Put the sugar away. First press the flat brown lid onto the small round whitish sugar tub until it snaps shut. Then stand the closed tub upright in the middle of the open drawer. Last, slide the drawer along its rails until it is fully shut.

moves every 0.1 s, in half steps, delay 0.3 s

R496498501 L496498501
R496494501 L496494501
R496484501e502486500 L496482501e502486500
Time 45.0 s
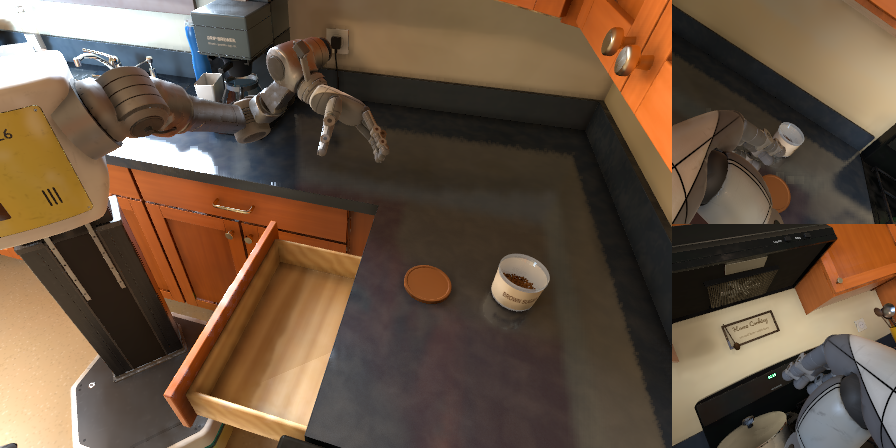C542 R429597266592534521534459415103t509490633i525612635m507613635r489613631e306645286 L514599407509547412404482480104t509510633i525388635m506387635r489387631e445631496

R498470500e500470502 L498468500e500470498
R497456503e500456500 L498456500e500456498
R497446503e503452497 L496448501e504450501
R496444501e505450495 L496444501e509448502
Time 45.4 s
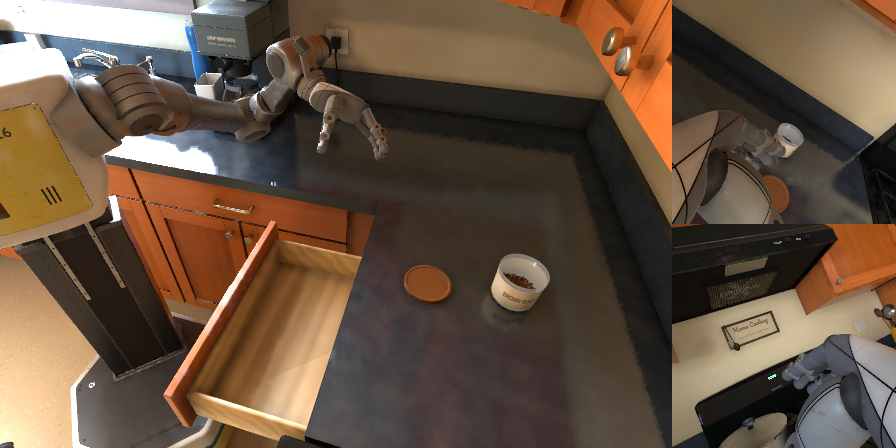C542 R429595266592534521534459415103t509490633i525612635m507613635r489613631e306644285 L514597407509547412404482480104t509510633i525388635m506387635r489387631e445629496

R498450500e503454497 L496450501e504454501
R498454500e502456498 L496452501e502456500
R496456501e500456500 L497454503e502458500
R496458501e498458500 L497456503e500458500
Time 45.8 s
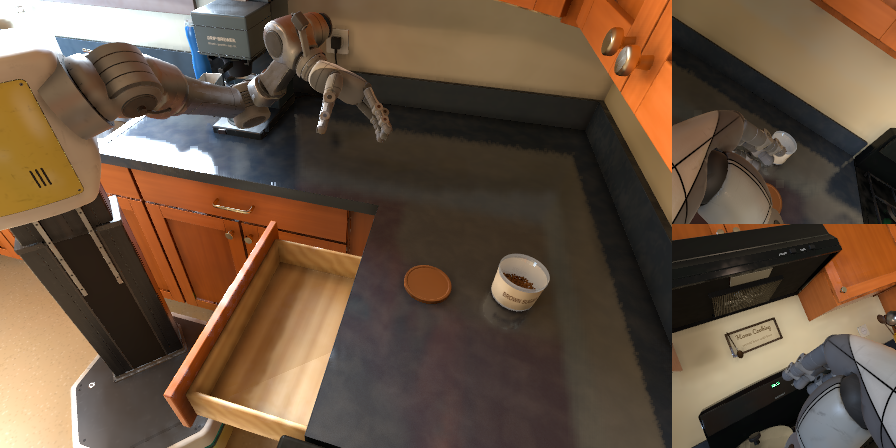C542 R429584266592534521534459415103t509490633i525612635m507613635r489613631e307634285 L514586407509547412404482480104t509510633i525388635m506387635r489387631e446619496

R496456501e500458500 L496456501e500458500
R496456501e500458500 L496456501e502460498
R496456501e500458500 L498454500e502458498
R496458501e500458502 L498458500e500458498
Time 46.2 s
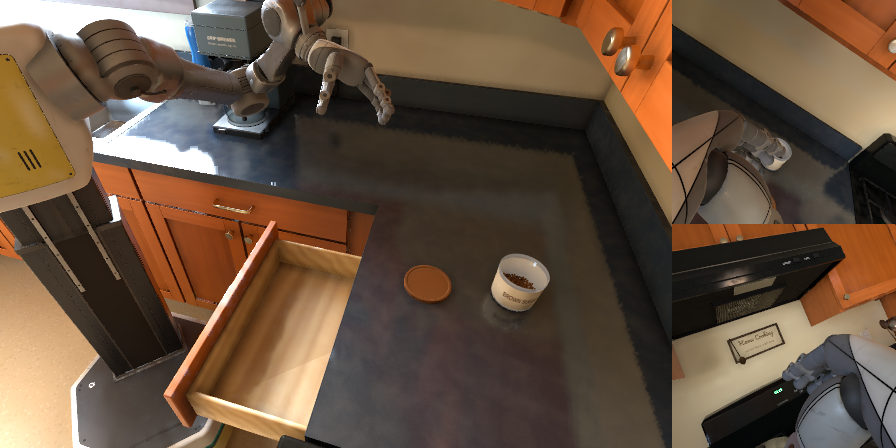C542 R430575266592534521534459415103t509490633i525612635m507613635r489613631e307625285 L514577407509547412404482480104t509510633i525388635m506387635r489387631e446610496

R497464503e497462505 L496466501e493464497
R497478503e497474505 L496478501e493478497
R496492501 L496490501
hold
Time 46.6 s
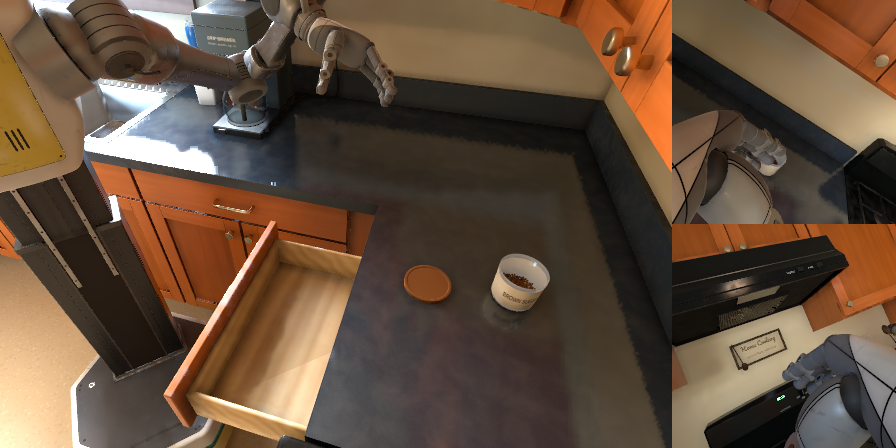C542 R429566266592534521534459415103t509490633i525612635m507613635r489613631e307616285 L514568407509547412404482480104t509510633i525388635m506387635r489387631e446601496

hold
hold
hold
Lt500501500i500499500
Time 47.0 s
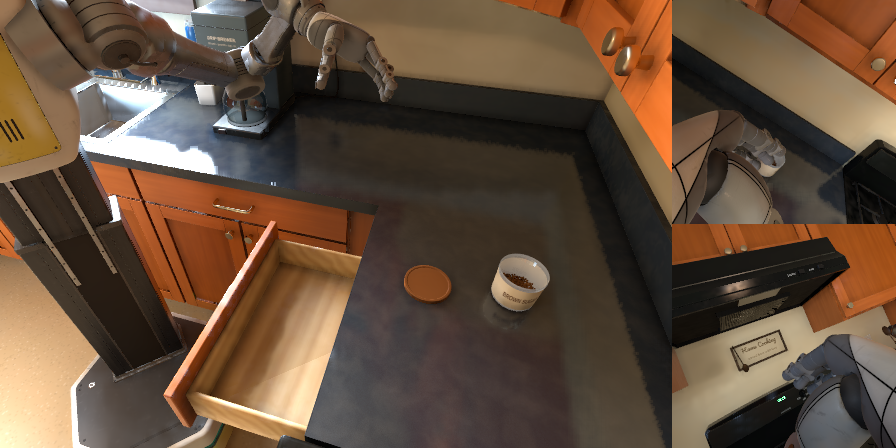C542 R429565266592534521534459415103t509490633i525612635m507613635r489613631e306613286 L514567407509547412404482480104t509510633i525388635m506387635r489387631e445598496

Lt499507498i500491496m500495498r500498499
Lt498517492i500482490m500490493r500491495
Lt497525485i500475483m500475483r500482488
Lt498521485i500476480m500475481r500475482
Lt499513490m500484487r500482485
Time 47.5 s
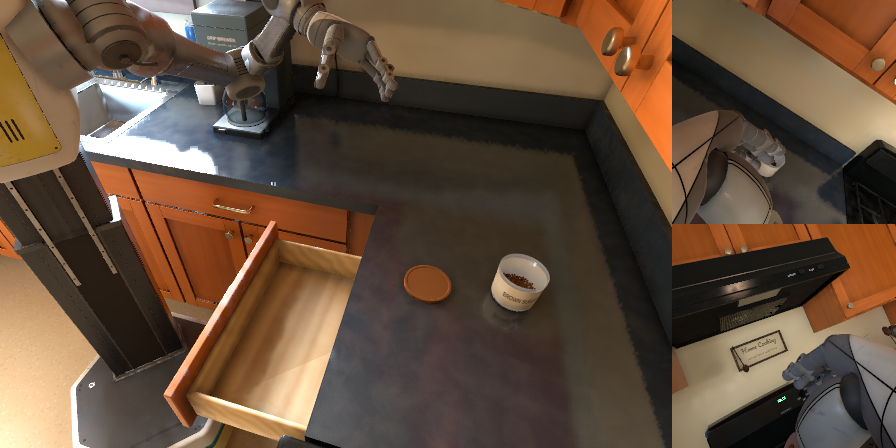C542 R429565266592534521534459415103t509490633i525612635m507613635r489613631e306613286 L514567407509547412404482480104t508514632i525385634m506385634r489386631e445598496

Lt500506495i500493491m500492492r500491492
Lr500495494
Lr500496496
L500506500t500499500i500504504m500505504r500504504
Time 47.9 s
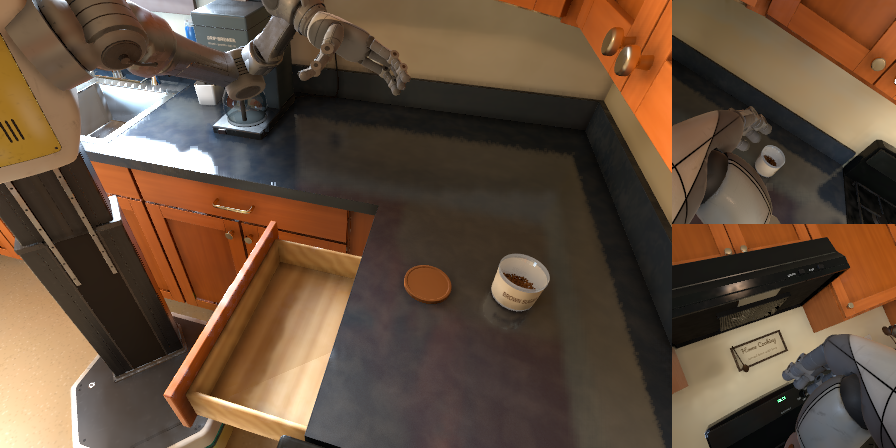C542 R429565266592534521534459415103t509490633i525612635m507613635r489613631e306613286 L514567407509547412404482480104t506538616i525359614m507360615r489361613e445598496

L510524498503502497500t501495503i500508508m500509508r500509509
L523548493507502494500t501493506i500511510m500511510r500512511
L533570491511502494500t501489510i500511510m500511510r500512509
L540582487513502493500t501488508i500511509m500511509r500511508
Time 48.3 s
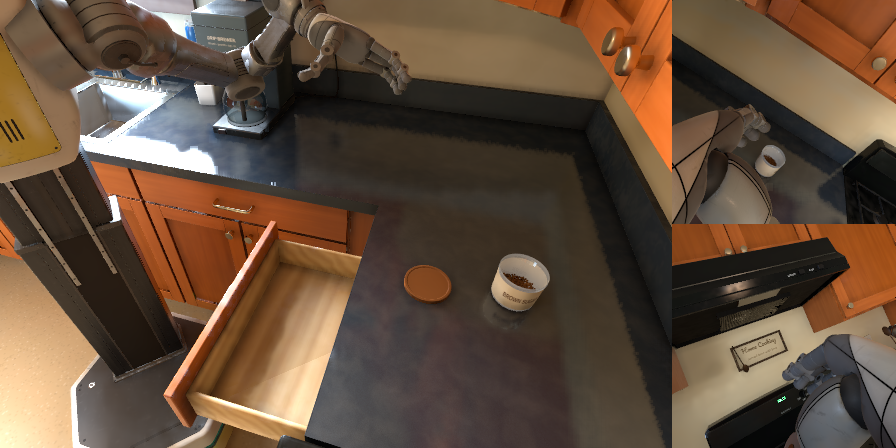C542 R429565266592534521534459415103t509490633i525612635m507613635r489613631e306613286 L514568406509547412404482480104t506538615i525360614m507360615r489360612e444598495

L544588486513504493500t501489505i500511508m500512508r500511508
L544592486512504491500t501490504m500506504r500505503
L544592488514502491500t501494503i500507504m500506504r500505503e496536474
L543592489514502491500t500496501m500503502r500502501e500534471
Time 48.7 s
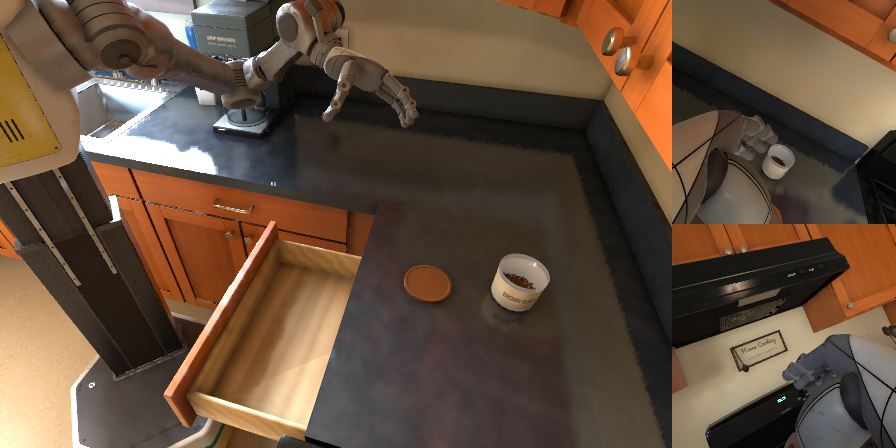C542 R429565266592534521534459415103t509490633i525612635m507613635r489613631e306613286 L522583404510554416402488481104t507526625i525373627m507374628r489375624e443604493

L544592486514502491500t500500499i500502500m500501500e504528472
L544592486515502493500t499500500i500505502m500503501e506526472
L544592486515502493500t500499500i501500500m500501500
L544590486512502491500t500495501i500501500
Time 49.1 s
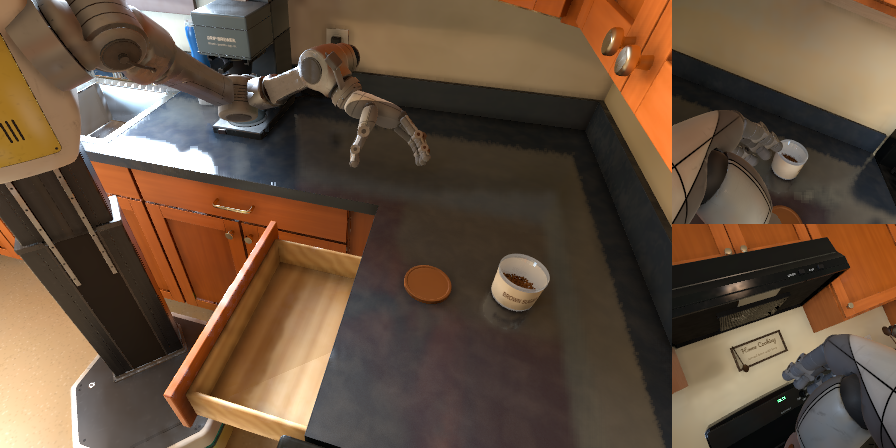C542 R429565266592534521534459415103t509490633i525612635m507613635r489613631e306613286 L532604401511561421401496484104t508517629i525382632m506381632r489381628e442611487

L544590486512502491500t500498501i500498499m500499500
L544590486514504491500e517522466
L543584489512502491500e519522465
L535572490511502494500e518518469
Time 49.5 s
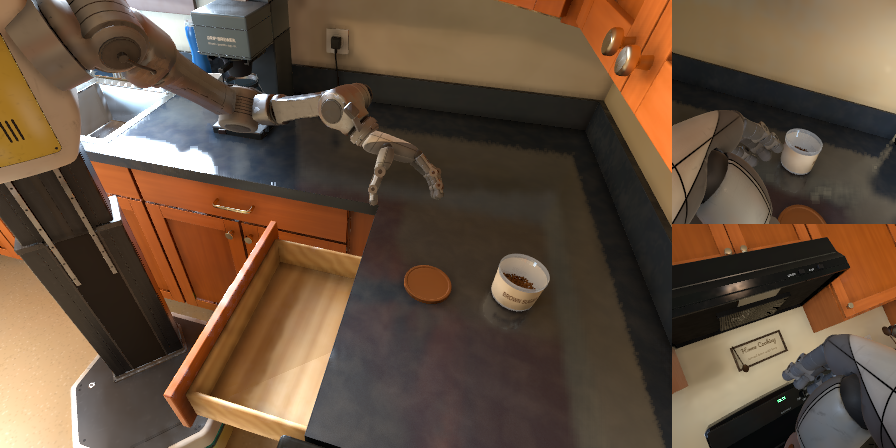C542 R429565266592534521534459415103t509490633i525612635m507613635r489613631e306613286 L543624398512568427401503486104t508515630i525384632m506382632r489381628e443616482

L525552492509500496500
L514532497505500497500
L504512499
hold
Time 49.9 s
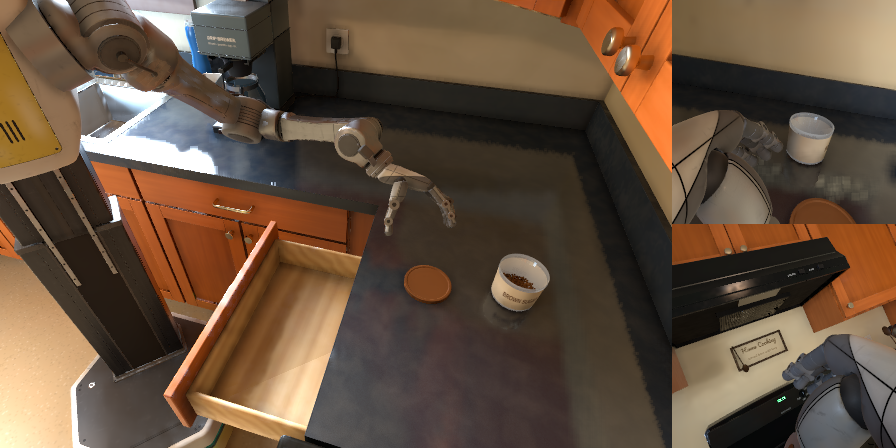C542 R430565266592534521534459415103t509490633i525612635m507613635r489613631e306613285 L551641396514573433401509489104t508516630i525382631m506381632r489381628e447619476

L498496500
hold
hold
hold
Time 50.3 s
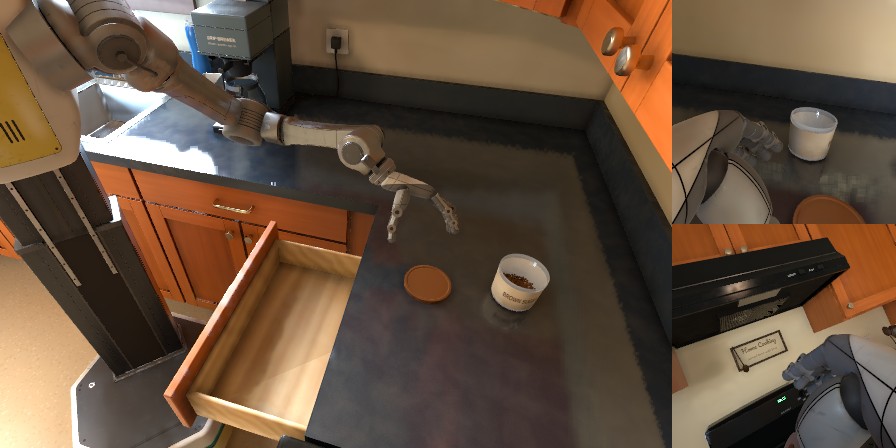C542 R429565266592534521534459415103t509490633i525612635m507613635r489613631e306613285 L553644395515574434401510489104t508516630i525382631m506381632r489381628e448620474

L497496503
L495494503
hold
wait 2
L500508484
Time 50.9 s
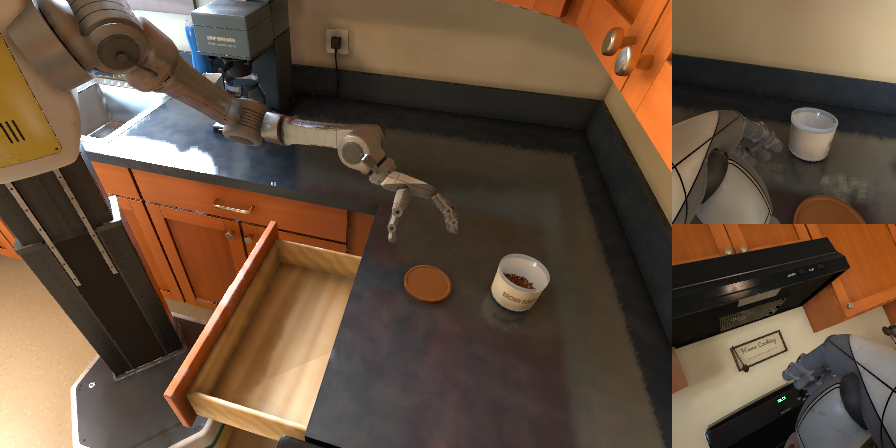C542 R429565266592534521534459415103t509490633i525612635m507613635r489613631e306613285 L553644395515574434401510489104t508516630i525382631m506381632r489381628e448620474

L502518463
L506532441
L507540431e515532437
L505544431502500500500e512532434
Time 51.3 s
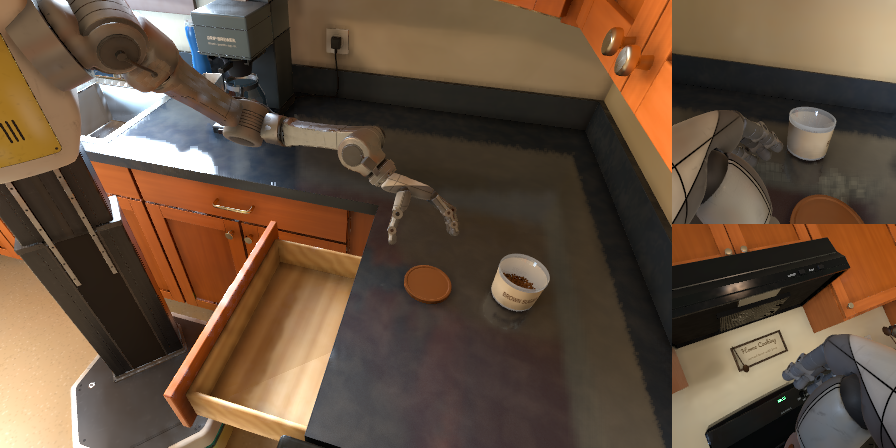C542 R429565266592534521534459415103t509490633i525612635m507613635r489613631e306613285 L553645393515574434401510489104t508516630i525382631m506381632r489381628e448621473

L504544442
L500538463
L500528482
L499516494
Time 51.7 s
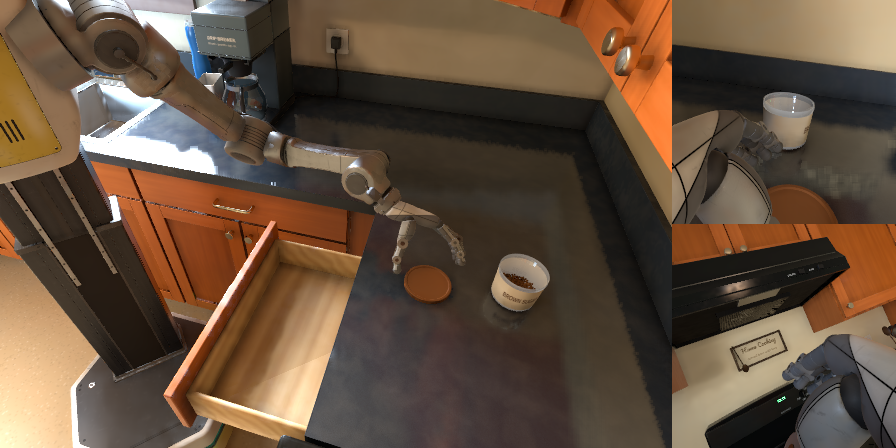C542 R430565266592534521534459415103t509490633i525612635m507613635r489613631e306613286 L555654379514574434401510489104t508516630i525382631m506381632r489381628e451626462

hold
hold
hold
Lt500498501m500502501r500501501
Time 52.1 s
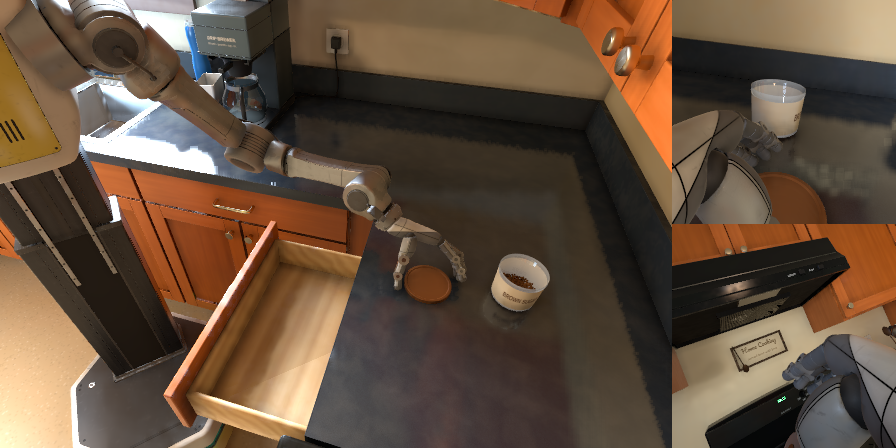C542 R429565266592534521534459415103t509490633i525612635m507613635r489613631e306613286 L555660375515574434401510489104t508516630i525382631m506381632r489381628e452629457

Lt501495503i500504503m500506503r500505503
Lt501491504i500507504m500509503r500508503
Lt502488503i500511503m500510502r500511502
Lt502486502i500512502m500511501r500511501
Li500511500m500511500r500511500
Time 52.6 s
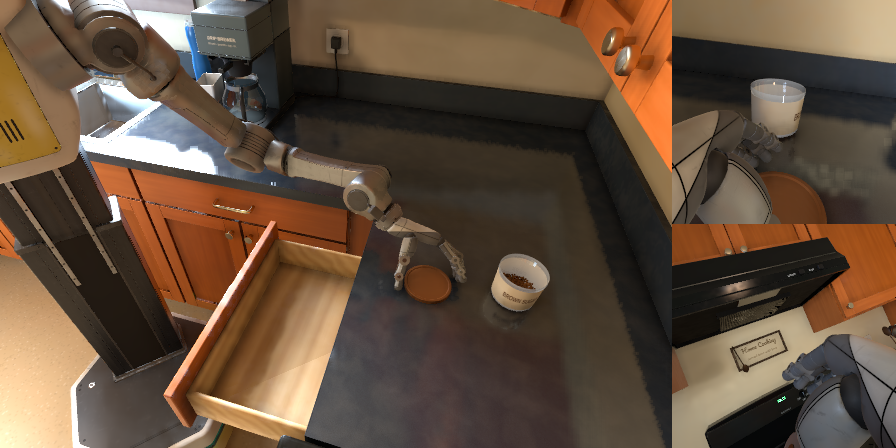C542 R429565266592534521534459415103t509490633i525612635m507613635r489613631e306613286 L555660375514574435401510489104t508515631i525383633m506385634r489384630e452628457

Lt501495501i500510500m500511500r500510500
Lt499508499i500510500m500511500r500499500
Li500510500m500511500
Li500511500m500499500
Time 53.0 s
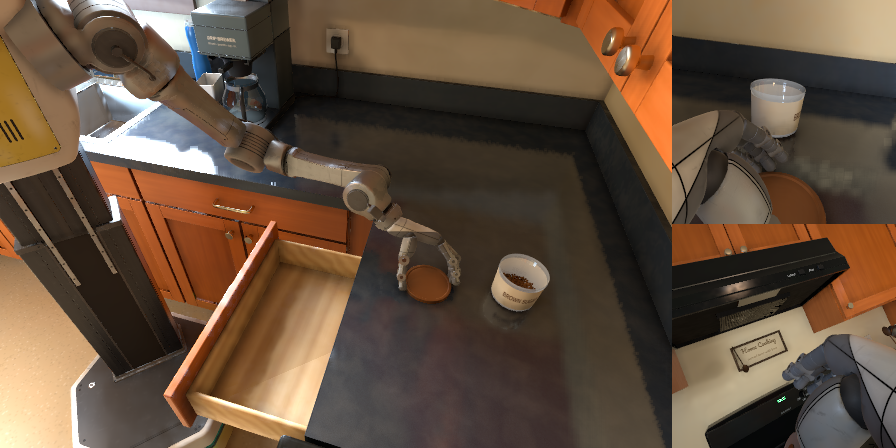C542 R429565266592534521534459415103t509490633i525612635m507613635r489613631e306613286 L555660375514574434401509489091t509506633i525399636m506399635r489395631e452628457

Lt500501499i500511500r500499500
Lt500491503i500501500m499502500r500501500
Lt501476505i499505499m499509499r500503501
Lt501463505i499511498m499514498r500505501
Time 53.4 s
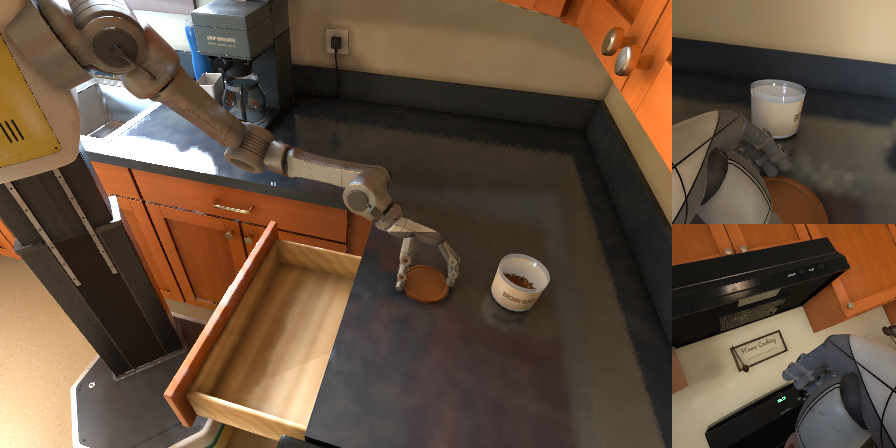C542 R429565266592534521534459415103t509490633i525612635m507613635r489613631e306613286 L555660375515574435401510489089t508513632i525412636m507405635r489393631e452629457

Lt501462503i499515498m499514498r500505501
Lt500464502i500512498m500520497
L500498502t500467501i500506499m500523497r500506500
L509480502t499468500m500524496
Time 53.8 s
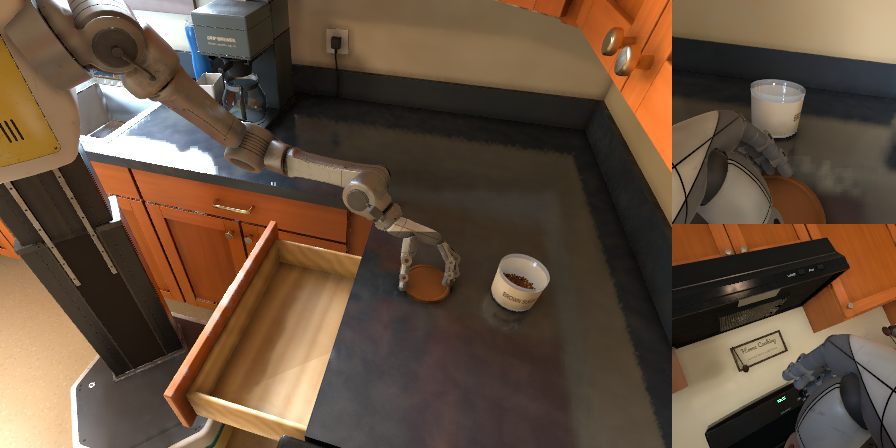C542 R429565266592534521534459415103t509490633i525612635m507613635r489613631e306613286 L555659375514574434401510489077t509505635i524422634m506402636r489395632e452629457

L517454504t499468501m500525496
L522422505500498498500t499469501r501508501e526486498
L526402507500496498500t499469501e534482495
L541404507500492498500t498469501e547476490
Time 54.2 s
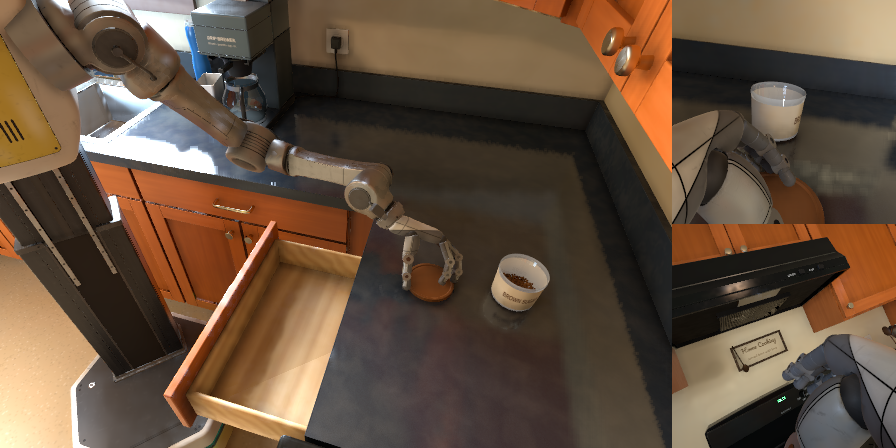C542 R430565266592534521534459415103t509490633i525612635m507613635r489613631e306613286 L557657375514574435401510489071t510502635i524430633m507400636r488393631e453628457

L564418511500488500500t498469501e559470481
L585452514500486500500t498469501e563470468
L600478517500486500500t498469501e562470458
L602496518500486500500t498469501e559470452
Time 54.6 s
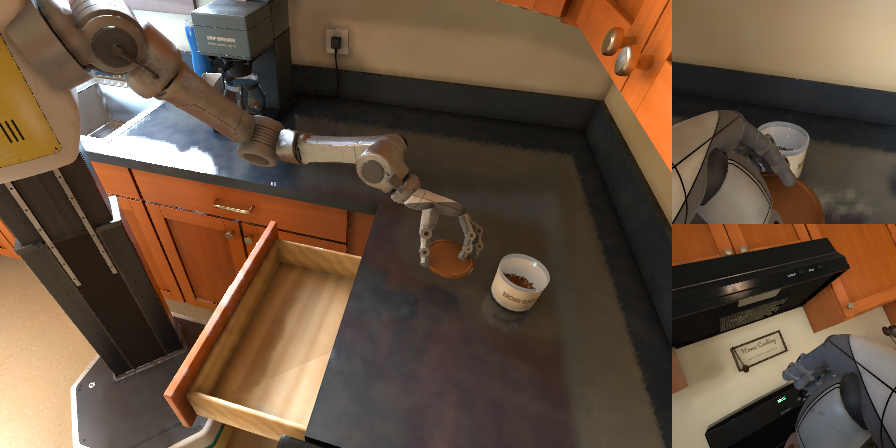C542 R429565266592534521534459415103t509490633i525612635m507613635r489613631e306613286 L565639377518574435402511485071t510502635i524430633m507400636r489393631e460624457

L594498516502486498500t497469501e555470451
L570498513502488498500t497469500
L547496510502490498500t497469500
L522498505t497469500
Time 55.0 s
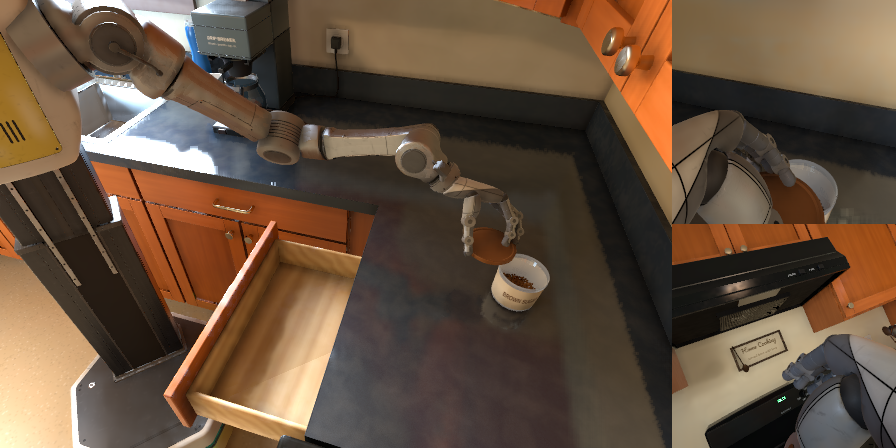C542 R430565266592534521534459415103t509490633i525612635m507613635r489613631e306613286 L586635380523574437403509476071t510502635i524430633m507400636r489393631e473617449

Lt497469501
Lt497469501
Lt496469501
L498498498498500498500t496469500r500509501
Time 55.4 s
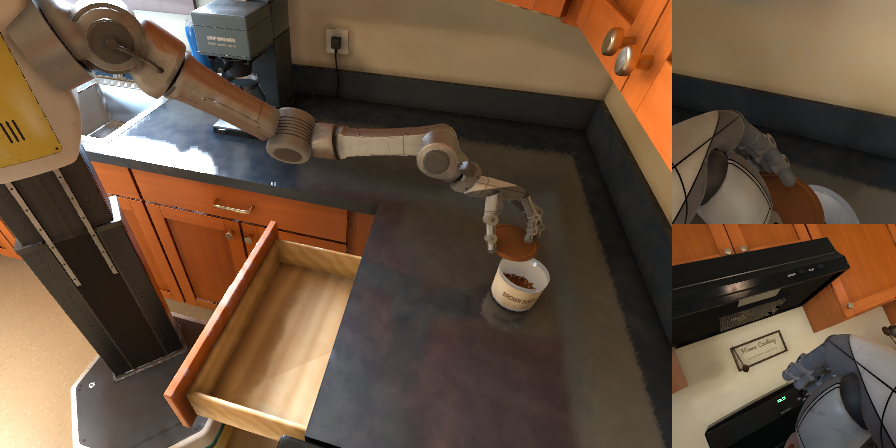C542 R429565266592534521534459415103t509490633i525612635m507613635r489613631e306613286 L596635382527574439405510471071t510502635i524430633m507400636r489393631e480613444

L504502481489500496500t496469500
L510506463480500494500t496469500
L511510457476498495500t496470500
L508514461478498495500t495470500r501509501e498516455
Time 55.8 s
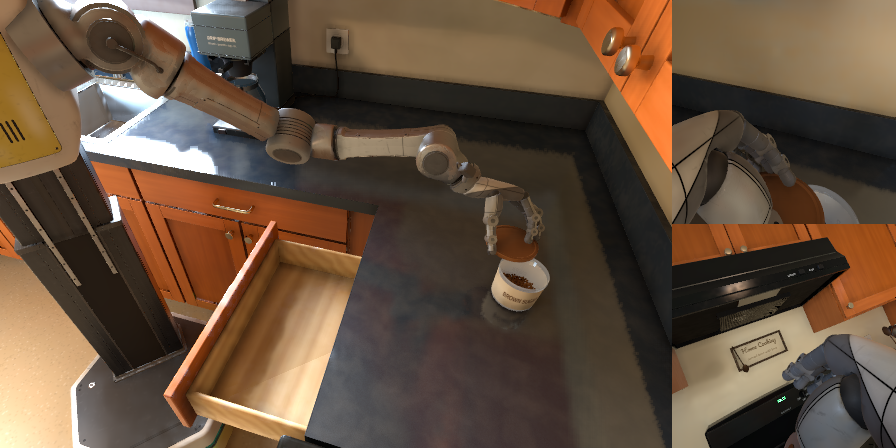C542 R429565266592534521534459415103t509490633i525612635m507613635r489613631e306613286 L596635381528573438405511470071t510502635i524430633m507400636r489393631e479613444

L505514474487500495500t495470500e499512466
L501508485t495469501
L499504488t495469501
L501500485t495469501
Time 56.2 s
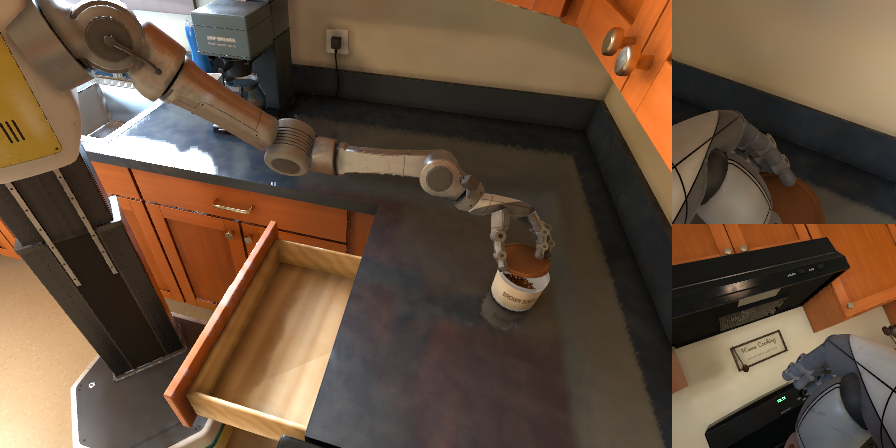C542 R430565266592534521534459415103t509490633i525612635m507613635r489613631e306613286 L599638372530562428406509469071t510503634i524430633m507400636r489394631e479616436

L502502483507500503500t495469500
L501502485513500503500t495469500
L500502490517500504500t494469500
L500502492517500504500t494469500
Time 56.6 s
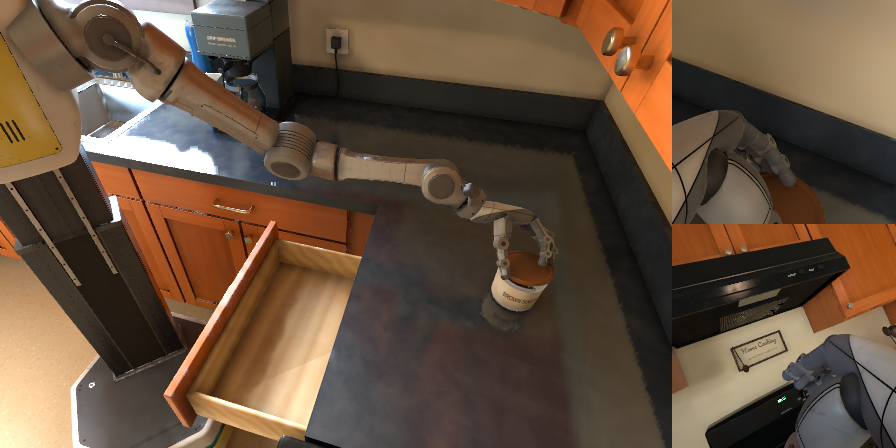C542 R429565266592534521534459415103t509490633i525612635m507613635r489613631e306613286 L600639369531561427406510469071t510503635i524430633m507401636r489394631e480616433

L501502494515500505500t494469500
L499504496515500505500t494469500
Lt494469500
L496498501504500501500t494469500
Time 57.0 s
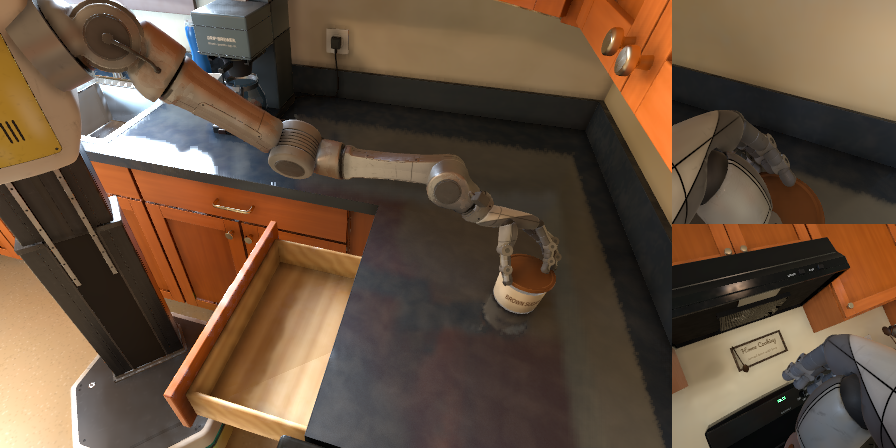C542 R429565266592534521534459415103t509490633i525612635m507613635r489613631e306613286 L600641367528570435405510470071t510503634i524430633m507401636r489394631e483614431

Lt494469500
Lt494470500
L498500500t493470500
L498512498t493470500
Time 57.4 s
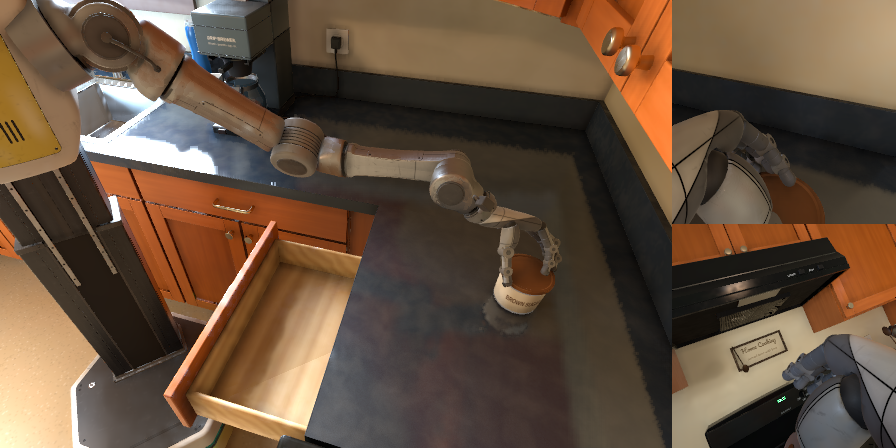C542 R429565266592534521534459415103t509490633i525612635m507613635r489613631e306613286 L600642366527575439405510470071t510503634i524430633m507401636r489394631e484612430

L497522497t493469500m499524496
L497532497t493469500e498506480
L499540496t493470500
L497538497501500504500t501464501m498520497r499505501
Lt501464501
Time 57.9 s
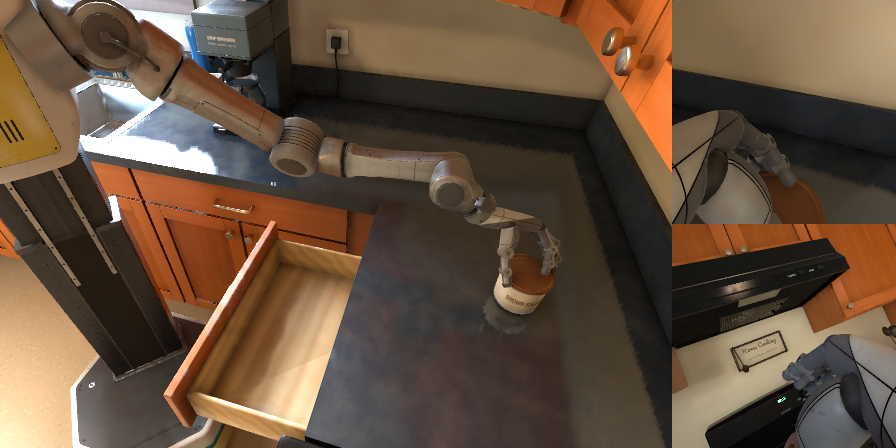C542 R429565266592534521534459415103t509490633i525612635m507613635r489613631e306613286 L600642366528574439405511470071t510503634i524430633m508401636r490394631e484612430

L500536498t501465501
Lt501466500r499506501
L502532500t501466500
L502518500t501467500
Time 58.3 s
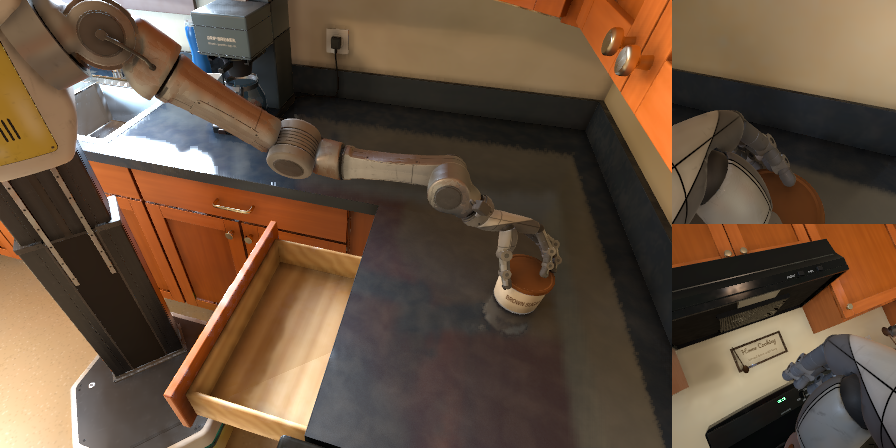C542 R428565266592533521534459415103t509490633i525612635m507613635r489613631e306613286 L600643366529574439405512470070t510501635i524430633m510399635r490392631e484612428

L502502502t501467500
L501482504t501467500
L499462504t500467500
L497450503t500468500e507492503
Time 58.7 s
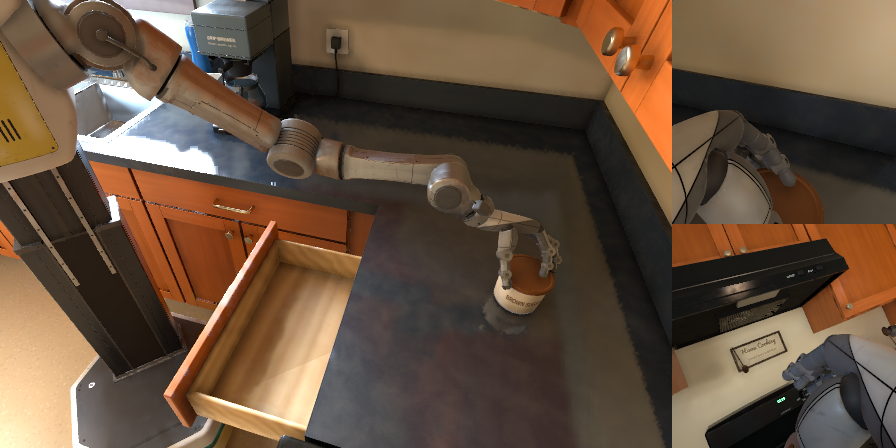C542 R429565266592533521534459415103t509490633i525612635m507613635r489613631e306613286 L600643366528574440405512470070t510500635i524430633m509398635r490391631e484612428

L492452502t500469500m499524498e505492497
L492468502t499469500m499524497
L496484501t499469500
Lt499469500
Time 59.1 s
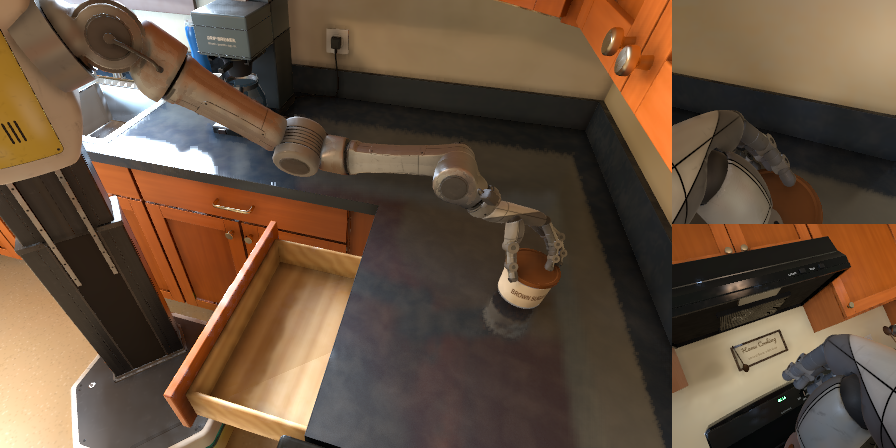C542 R430565266592534521534459415103t509490633i525612635m507613635r489613631e306613285 L601637366527575439405510470069t510499635i524430633m508397636r488390631e485611430

Lt498469500
Lt498469500
Lt498469500
Lt498469499r502508501
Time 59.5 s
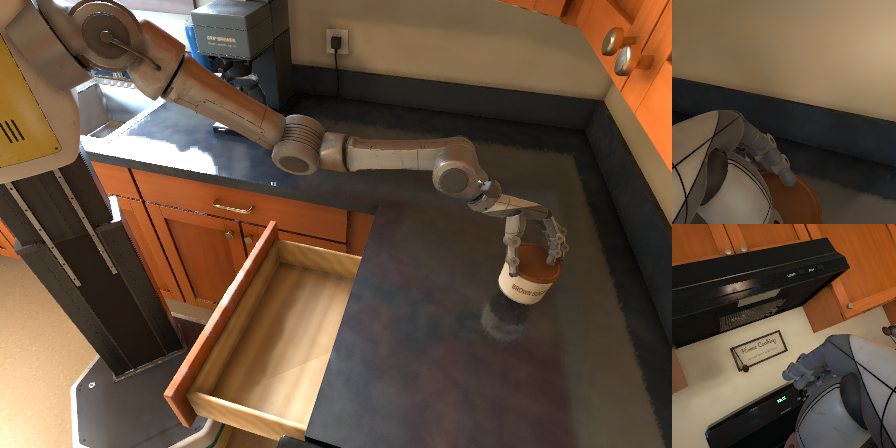C542 R429565266592534521534459415103t509490633i525612635m507613635r489613631e306613286 L600634366527575439405510470069t510499635i524430633m507397636r488390631e485611430

Lt497469499
Lt497469499
Lt496469499
L494496501t496469499m500524497
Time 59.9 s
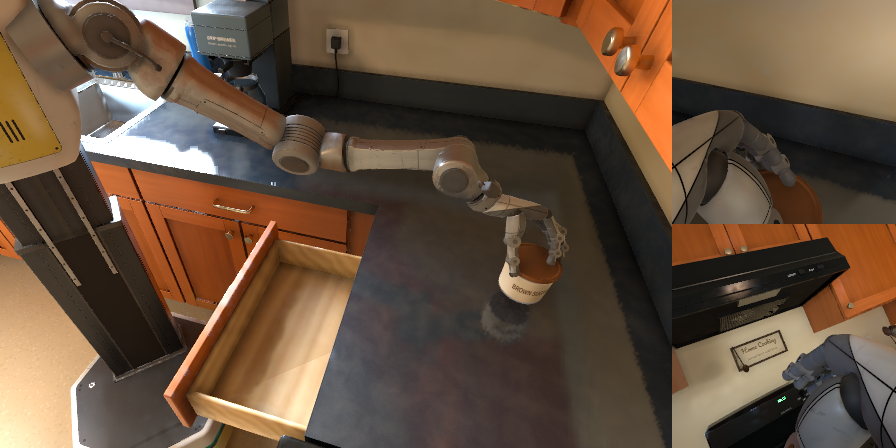C542 R429565266592534521534459415103t509490633i525612635m507613635r489613631e306613286 L600634366527575439405510470069t510499635i524430633m507397636r488390631e485611430

L474496502500502500500t496469499
L449496503500506500500t496469499
L423496503500510500500t495469499e459536538
L402496503500512500500t495469499
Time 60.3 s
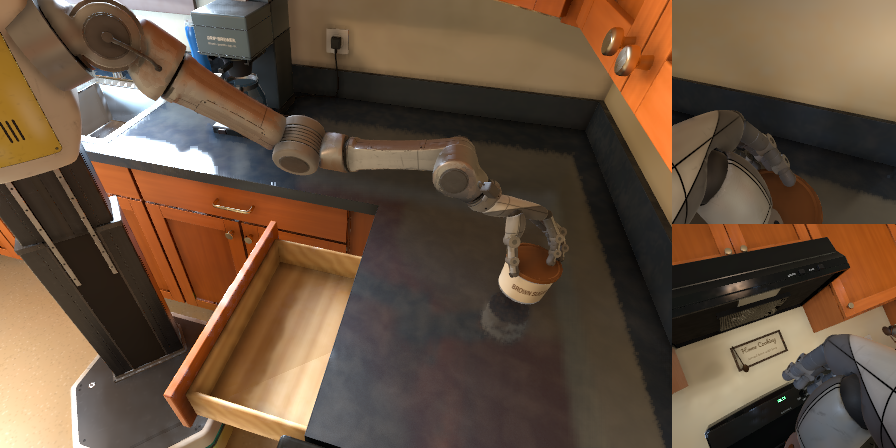C542 R430565266592534521534459415103t509490633i525612635m507613635r489613631e306613286 L600634366527575439405510470069t510499635i524430633m508397636r488390631e485611431

L392498503500512500500t495469499
L390498504498512500500t495469499e441534550
L390498502498514500500t495469499e440532546
L390498502498514500500t494469499e442528545
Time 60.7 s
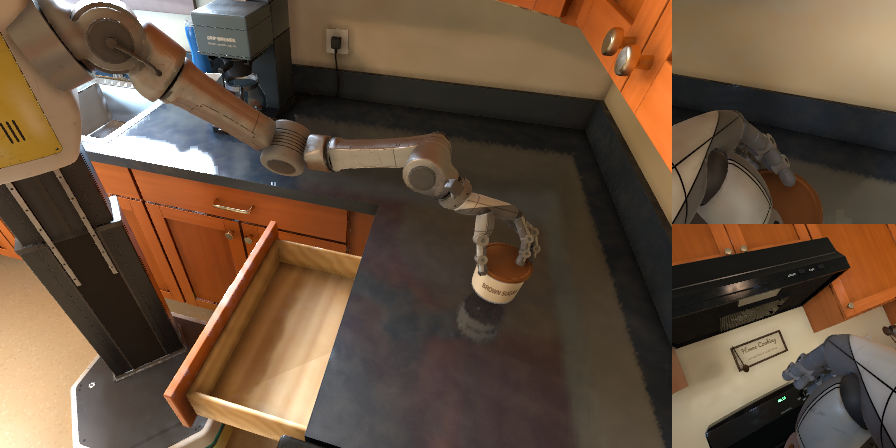C542 R429565266592534521534459415103t509490633i525612635m507613635r489613631e306613286 L583634367523575438403510476069t510499635i524430633m509397636r489390631e477618439

L390498502500514500500t494469499e442522545
L388498504500514500500t494469499e442518543
L388496504498516502500t494469499e442514543
L388498502498516502500t494469499
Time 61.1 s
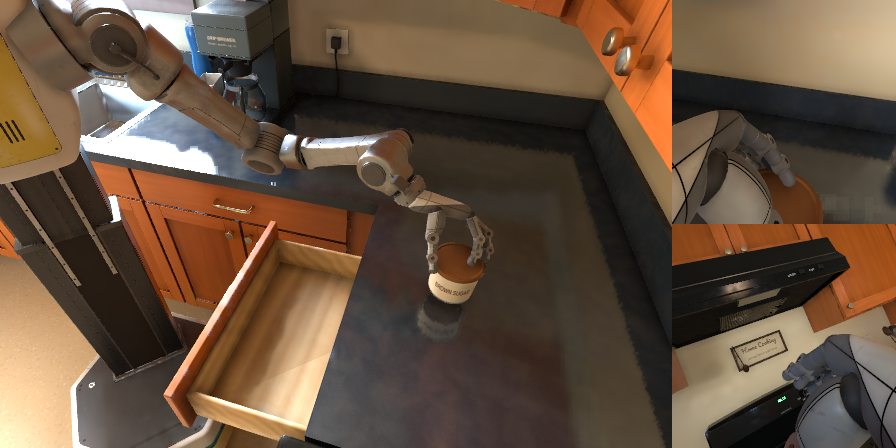C542 R429565266592534521534459415103t509490633i525612635m507613635r489613631e306613286 L560635367518574436402510484069t510499635i524430633m509397636r489390631e464625450

L390498502498514500500t493469499
L390498502500514500500t493469499e441510538
L390498502500514500500t493469499e440506534
L390498502500514502500t493469499e438504534
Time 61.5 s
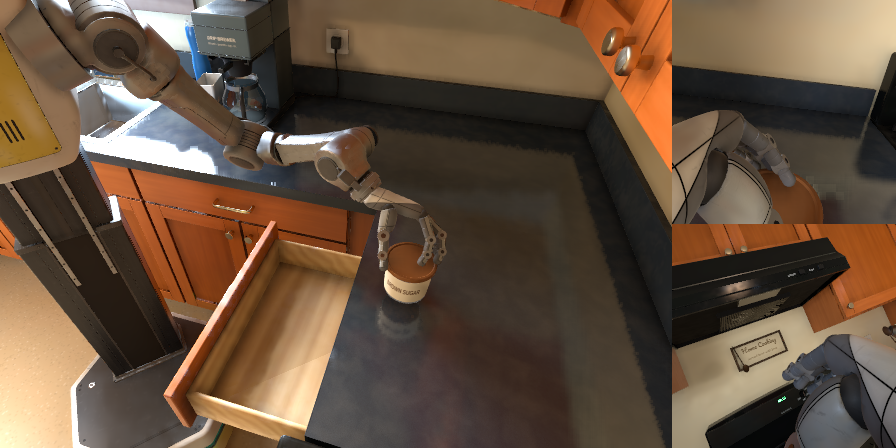C542 R429565266592534521534459415103t509490633i525612635m507613635r489613631e306613286 L537635367512574434401510494069t510499635i524430633m509397636r489390631e451628459

L390498504498514502500t493469499
L388500504498514500500t492469499r502509502
L388504502500514500500t492469499
L394512503500514500500t492469499e430496528
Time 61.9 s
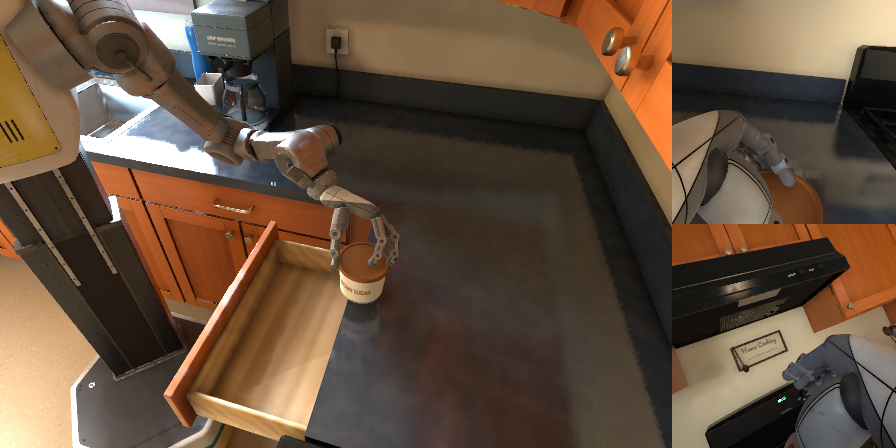C542 R429565266592534521534459415103t509490633i525612635m507613635r489613631e306613286 L515635368506574433401510503069t510499635i524430633m509397636r489390631e437630467

L412540501500512500500t492469499r501508501
L436570500498510500500t492469499r501507501
L467592499t492469499
L492604500500502502500t491469499r501508501
